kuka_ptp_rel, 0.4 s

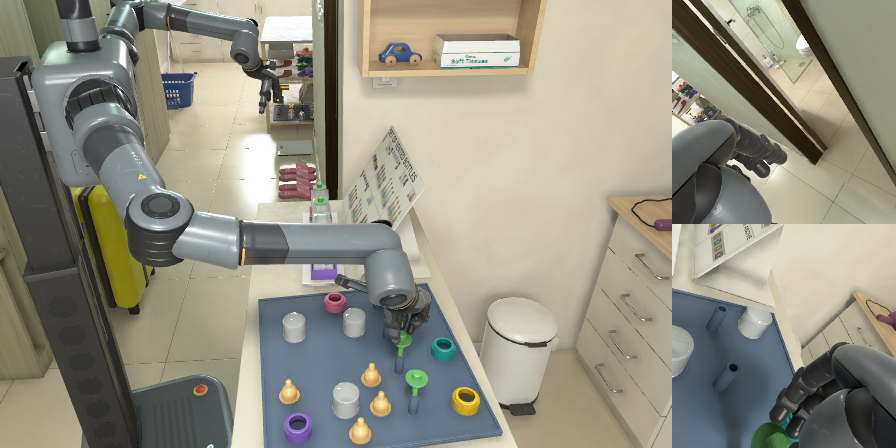R joints 14 72 -19 74 105 -56 -55, 537 -530 954, 0 0 -100, 79 61 0, 22, tips 17 27 123, 25 66 125, 6 65 125, -13 40 67. L joints 57 102 -61 109 -116 71 -98, 518 424 1118, 0 0 -100, -64 -77 0, 96, tips 17 13 122, 29 -106 123, 6 -107 125, -18 -107 121. Torso joints 784. Camera 168 -1184 1627, 29 81 -51, 94 -34 0

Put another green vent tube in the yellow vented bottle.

R: PTP_REL {A1 0.03, A2 -0.19, A3 -0.06, A4 -0.14, A5 -0.09, A6 0.05, A7 -0.09}
R: GRIP(8.9)
R: SET_thumb({thumb_x 0.1, thumb_y 4.0, thumb_z 0.0})
R: SET_index({index_x -0.5, index_y -6.1, index_z 0.0})
R: SET_middle({middle_x 0.0, middle_y -7.3, middle_z 0.1})
L: PTP_REL {A1 0.03, A2 -0.08, A3 0.01, A4 -0.03, A5 -0.03, A6 0.08, A7 0.01}
